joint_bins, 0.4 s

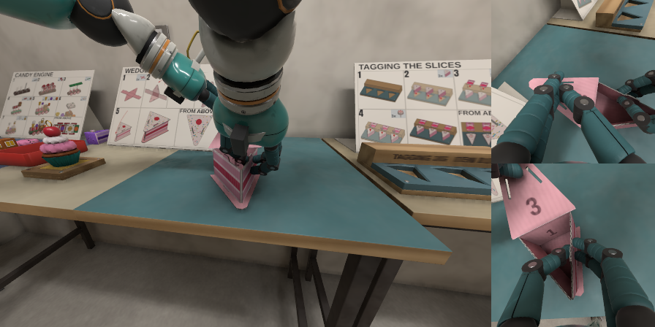R joints 131 40 -112 132 -123 84 66, 455 -86 51, 63 -18 -75, -43 -89 -15, 0, tips 0 -8 145, 12 6 146, -12 8 146. L joints 107 54 -84 103 -90 26 -106, 547 -72 119, 26 -75 -60, -96 -13 -25, 0, tips 0 -24 141, 12 -23 158, -12 -19 157. Torso joints 412. Base. Head -12 22. Camera 190 -19 159, 91 -19 -37, -21 -98 0

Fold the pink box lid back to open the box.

128 128 128 128 128 128 128 0 128 128 128 128 128 128 128 128 128 132 111 114 117 88 139 137 0 128 128 128 128 129 127 128 128 127 128 128 128 128 128 128
